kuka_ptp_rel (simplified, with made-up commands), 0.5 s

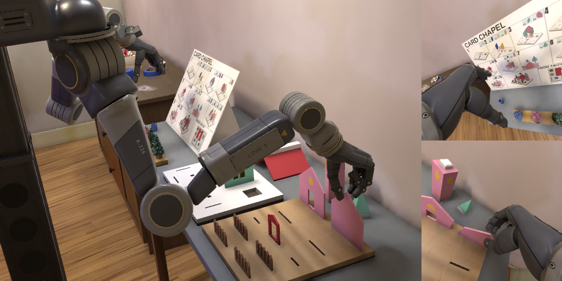R joints 60 37 -50 89 33 -75 -4, 539 -357 116, 0 1 -100, 100 1 0, 18, tips 15 30 125, 24 63 125, 6 63 125, -10 41 66, -21 40 59. L joints 99 39 -49 120 42 -101 3, 331 469 224, 0 0 -100, -91 -43 0, 96, tips 15 12 123, 21 -106 124, 4 -106 125, -13 -107 122, -28 -104 102. Torso joints 617. Base. Camera -2 -1113 635, 29 88 -39, 93 -35 -9

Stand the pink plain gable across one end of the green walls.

R: PTP_REL {A1 0.25, A2 -2.30, A3 -0.52, A4 -1.89, A5 -1.19, A6 3.15, A7 -1.61}
R: GRIP(13.1)
R: SET_thumb({thumb_x -0.1, thumb_y 2.3, thumb_z 0.0})
R: SET_index({index_x 0.0, index_y -2.0, index_z 0.0})
R: SET_middle({middle_x 0.0, middle_y -1.7, middle_z 0.0})
